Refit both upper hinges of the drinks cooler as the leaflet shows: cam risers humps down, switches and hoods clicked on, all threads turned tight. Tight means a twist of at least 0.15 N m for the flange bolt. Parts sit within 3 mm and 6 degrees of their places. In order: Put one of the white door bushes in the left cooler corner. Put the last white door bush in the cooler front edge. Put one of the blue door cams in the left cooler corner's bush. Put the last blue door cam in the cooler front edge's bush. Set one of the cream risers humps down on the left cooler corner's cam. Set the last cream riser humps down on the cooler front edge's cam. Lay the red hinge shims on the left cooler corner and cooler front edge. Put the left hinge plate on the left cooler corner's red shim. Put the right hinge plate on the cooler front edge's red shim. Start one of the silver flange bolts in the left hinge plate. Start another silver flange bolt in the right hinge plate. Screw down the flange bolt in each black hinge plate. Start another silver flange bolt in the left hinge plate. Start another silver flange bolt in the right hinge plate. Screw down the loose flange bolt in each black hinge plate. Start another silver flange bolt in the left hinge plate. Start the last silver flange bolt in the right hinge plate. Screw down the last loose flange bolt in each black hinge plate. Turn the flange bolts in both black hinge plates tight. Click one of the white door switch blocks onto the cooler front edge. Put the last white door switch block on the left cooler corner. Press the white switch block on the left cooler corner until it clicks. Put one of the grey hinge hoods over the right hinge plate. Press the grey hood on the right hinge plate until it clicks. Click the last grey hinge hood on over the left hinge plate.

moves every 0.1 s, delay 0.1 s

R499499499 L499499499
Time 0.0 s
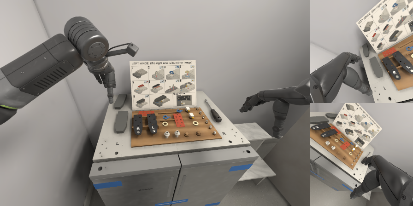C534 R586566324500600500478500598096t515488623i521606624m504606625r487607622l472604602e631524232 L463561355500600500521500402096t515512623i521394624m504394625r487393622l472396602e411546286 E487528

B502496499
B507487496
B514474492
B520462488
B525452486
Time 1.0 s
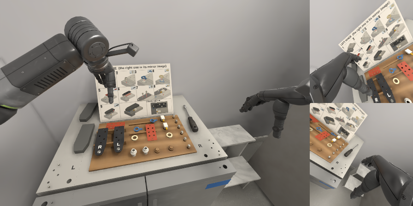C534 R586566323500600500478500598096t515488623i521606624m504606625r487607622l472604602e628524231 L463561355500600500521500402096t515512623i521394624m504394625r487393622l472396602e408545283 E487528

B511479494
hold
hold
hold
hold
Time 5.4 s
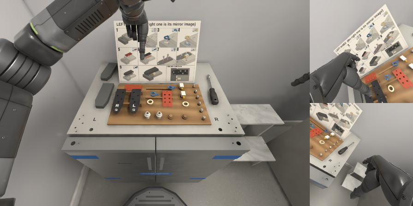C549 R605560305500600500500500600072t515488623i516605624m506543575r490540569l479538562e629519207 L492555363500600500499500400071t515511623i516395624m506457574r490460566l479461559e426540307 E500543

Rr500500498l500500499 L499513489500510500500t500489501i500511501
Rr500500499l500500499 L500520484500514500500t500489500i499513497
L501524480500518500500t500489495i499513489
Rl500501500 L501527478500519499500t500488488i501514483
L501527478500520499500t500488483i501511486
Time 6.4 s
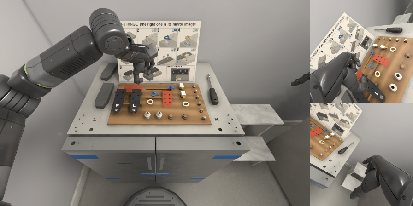C549 R605560305500600500500500600072t515488623i516605624m506543575r490540566l479539560e629519207 L493580344500600500443500418017t517476607i517431608m506457574r490460566l479461559e409560301 E500543

L500528478500520499500t500495497i502509496m500500498r500500498l500500499
L501527478500520499500t500504500i501503500m500500501r499500500l500500501
L501527479499520500500t500500501i500501501m500500501l500500501
L501528479500520500500t501497500i500503500m500500501r500499500l500499500
L501527480500519500500t501486495i502513494m500500497r500500497l500500498
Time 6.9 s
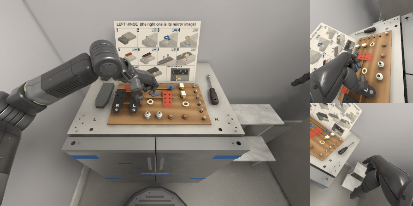C549 R605560305500600500500500600072t515488623i516605624m506543575r490540566l479539560e629519207 L494594334500600500418500443012t517473607i518435607m506457574r490460566l479461560e403569296 E500543

L500526482500518500500t500499500i499499500m500499500r501500500l501500500
L500522486500514499500i499495502r500500501l500500501
L499519490m500500502
L499512495499502500500t500503501
L499506498
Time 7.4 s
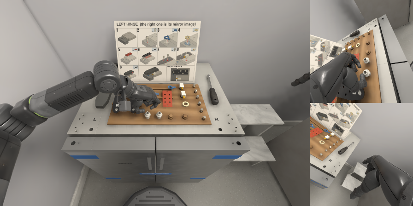C549 R605560305500600500500500600072t515488623i516605624m506543575r490540566l479539560e630519207 L495605327500600500408500460011t517471606i518435607m506457574r490460566l478461560e401575293 E500543

L499501499500500500500
L499499500
hold
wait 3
L498499500
hold
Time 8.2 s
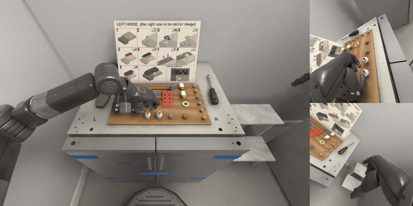C549 R605560305500600500500500600072t515488623i516605624m506543575r490540566l479539560e629519207 L495605327500600500408500460011t517472606i518435608m506457574r490460566l478461560e401575292 E500543

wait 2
L499500500
L499502500
L499504500
L499505500
L499505499
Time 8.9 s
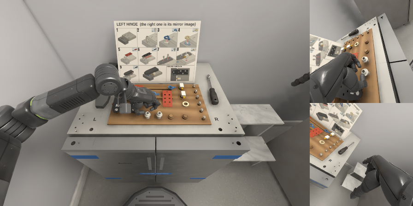C549 R605560305500600500500500600072t515488623i516605624m506543575r490540566l479539560e629519207 L495607328500600500408500460011t517472606i518435608m506457574r490460566l478461560e401576292 E500543

L499505499
L499505500
L499505500
L499504500
hold
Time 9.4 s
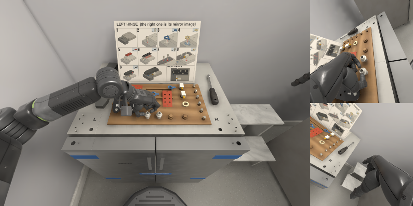C549 R605560305500600500500500600072t515488623i516605624m506543575r490540566l479539560e629519207 L495609327500600500408500460011t517472606i518435608m506457574r490460566l478461560e401577292 E500543

hold
Lt500499500i500501500
Lt500495500i500505500
hold
Li500505500
Lt500498500i500505500
Lt500502499i500501499
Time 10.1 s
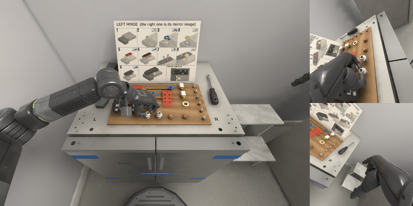C549 R605560305500600500500500600072t515488623i516605624m506543575r490540566l479539560e629519207 L495610327500600500408500460005t517468607i518439608m506457574r490460566l478461560e400578292 E500543

Lt501499498i501503498m500500498r500500498l501500498
Lt501496497i501504497m500500497r500500497
Lm500500497l501500497
Lt500494498i501506498m500500497r500500497
Lm500500497r500500497l501500497
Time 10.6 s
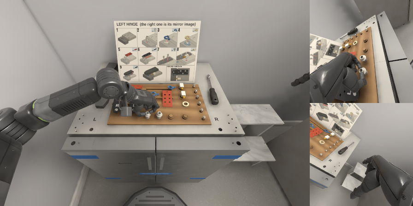C549 R605560305500600500500500600072t515488623i516605624m506543575r490540566l479539560e629519207 L495610327500600500408500460004t518467605i518441607m506457571r490460564l479461557e400578292 E500543

Lm500500497r500500497
Lm500500497r500500497l500500498
Lm500500497r500500497l500500498
R497500500t500504501i500497501
R492502501500498500500t500509501i499491501 L499495499m500500497r500499497l500499498
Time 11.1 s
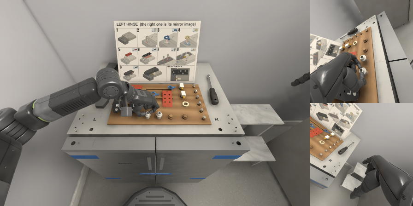C549 R605560305500600500500500600072t515488623i516605624m506543575r490540566l479539560e629519207 L495610327500600500408500460003t518467606i519441608m506457567r490460560l479460554e400578292 E500543

R485505503500495500500t500511501i500489501 L499489500
R476509505500492500500t500512500i500488500 L499484500
R467513507500490500500t500511496i500487491 L496482499m500499498r499499499l500499499
R457516509500487500500t500512489i500487485 L487481495501499501500
R451519510500485500500t501512483i501489483e507504534 L475482491502499501500
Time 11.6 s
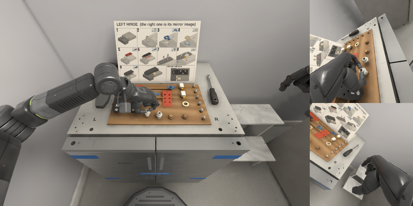C549 R597564307500600500491500600048t515503624i515589624m506543575r490540566l479539560e631520212 L494604327500600500408500460003t518467606i519441608m506456564r490459557l478459552e400575292 E500543

R447521510500484500500t500509486i501490490e503497538 L460487484502498501500m500499500r500498499l500499499
R447521511501484500500t500510491i501489496e496486539 L449494480503498501500
R446521511501483500500t501511497i501489500e489476542 L443498478503498501500
R447521511501483501500t502511499i501495500e482471544 L443499477503498502500
R447521511500483501500t501507500i500498500e476471548 L443499477503498502500
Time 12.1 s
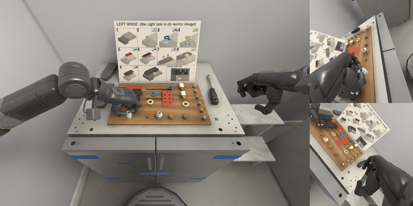C549 R572575313501600500464500593021t516520607i517570608m506543575r490540566l479539560e631516231 L474599320498600505410501457004t518467606i519441608m506455563r490457556l478458551e384570278 E500543

R447522511500483501500t500504498i501493496m500500498r500500498l500500498 L444500478502498502500
R448522512501483501500t499495500i500497500m500500499r500500499l500499500 L444499479502498501500
R448522512501483501500t500499500e468487555 L444499479503498502500
R448521511501483500500t500502500i500497500l501500500e473502556 L444500478503498502500
R448521511500484501500t501515495i502488494m500500498r500501498l500501498e478518556 L446503478503498502500
